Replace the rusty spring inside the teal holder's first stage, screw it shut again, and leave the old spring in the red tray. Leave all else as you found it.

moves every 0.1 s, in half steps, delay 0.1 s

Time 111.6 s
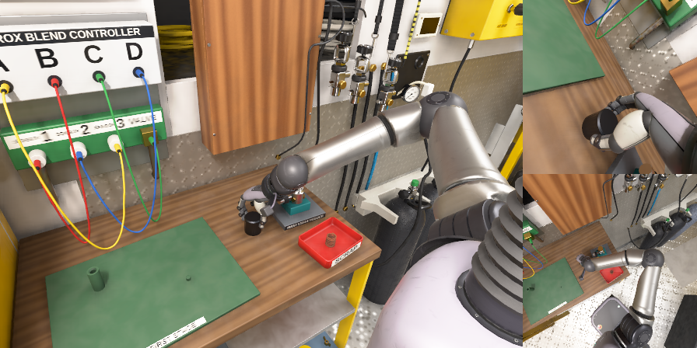C532 R493630399500600500423500563039t513513604i520565605m505565605r492534555e580554388

Rt501514498i499493499m500494499r500500497
hold
Rr500500498
Rr500500498
hold
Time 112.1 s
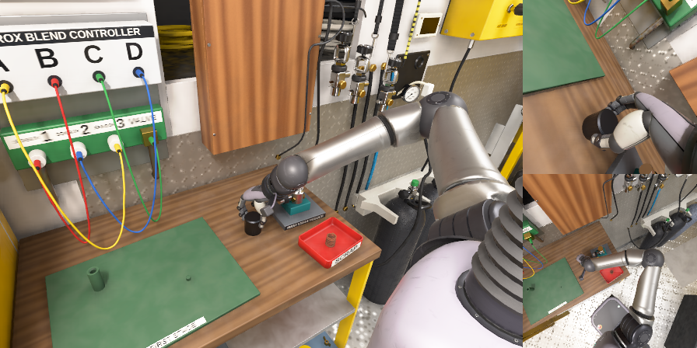C532 R493630399500600500423500563038t513514604i520565605m505565605r492534551e580554388

R498486498r500500498
R500466498e514494495
R502438500500494500500r500501498e526490491
R506410502500488500500e541486486
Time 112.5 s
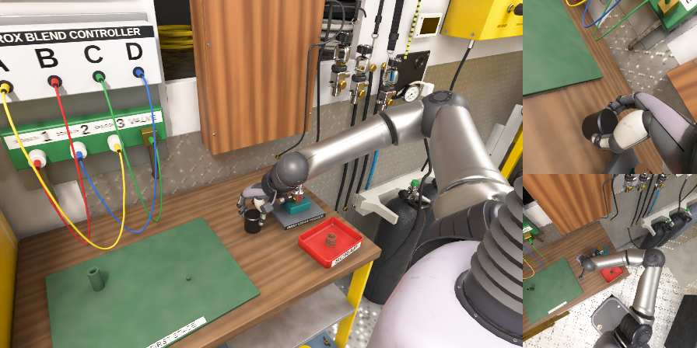C532 R493628399500600500423500563038t513514604i520565605m505565605r492534549e580553387

R514392507500472500500t501515497i499492499m500493498
R523384513500450500500t501517497i499491499m500492498r500501499
R533394520498428500500t501519496i499490499m500491498
R539414526498414500500t501520495i499490498
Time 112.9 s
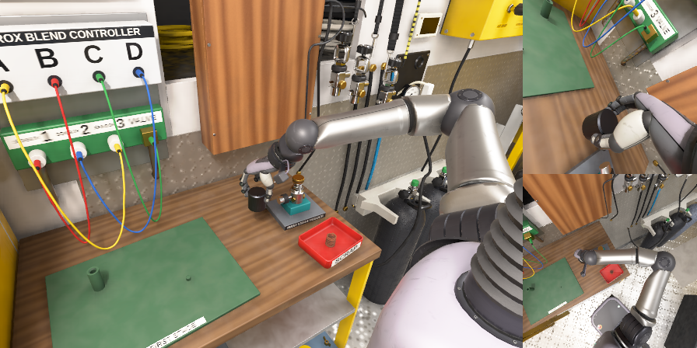C532 R495611401500600500414500551038t513514604i520565605m505565605r492535548e589551384

R543434528498404500500r500501499
R547454530500396500500m500490497
R549468531500388502500
R550480533498386502500
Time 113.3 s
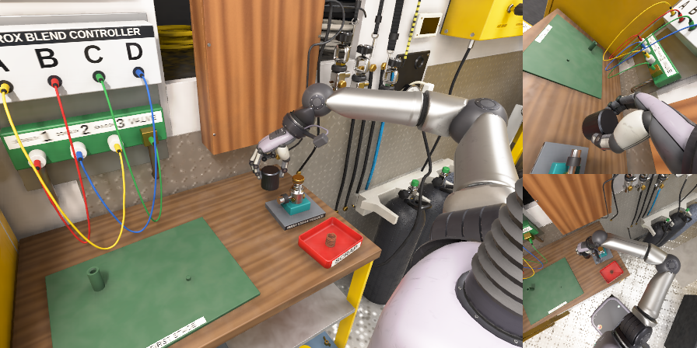C532 R503599406501600500400501500037t512515604i520564605m505565605r492536547e595555383

R550486533498384502500
R550490533498384502500e431496523
R548494533498386500500
R549496531498390500500
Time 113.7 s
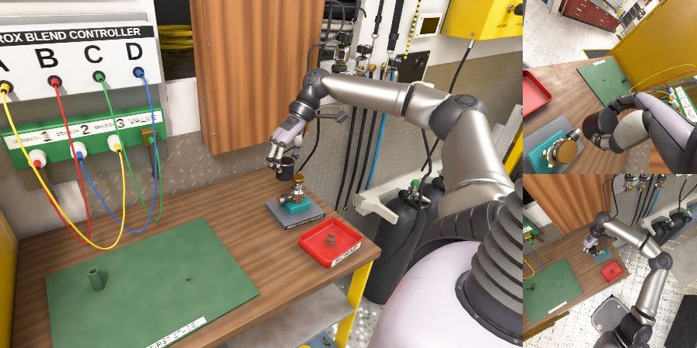C532 R513596413500600500428500431037t512515604i520564605m505565605r492536547e588554386

R545500526498400500500
R535508520500422498500
R523514511500448498500
R514512505500472496500
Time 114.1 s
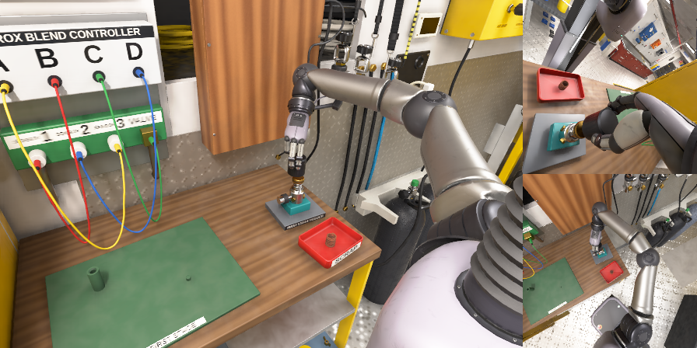C532 R520596417499600500471499404037t512515604i520564605m505565605r492536547e575554388

hold
hold
hold
hold
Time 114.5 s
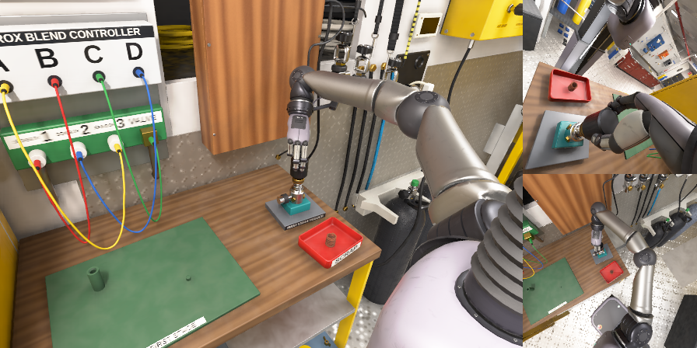C532 R521598418500600500483500401037t512515604i520564605m505565605r492536547e573554389

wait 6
R502508498
R502520498
R502530498
R500532498
